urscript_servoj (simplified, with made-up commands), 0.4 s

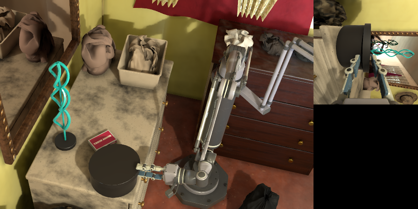R joints -38 78 140 -80 86 0, 621 185 98, 65 -74 -18, 11 -14 98, 32. Camera 1225 914 1466, -46 -52 -72, -81 58 9
servoj([-0.6565, 1.3698, 2.4498, -1.3915, 1.5077, 0.0005])
rq_move(178)

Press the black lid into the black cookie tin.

servoj([-0.6575, 1.2210, 2.3946, -1.2480, 1.5114, -0.0085])
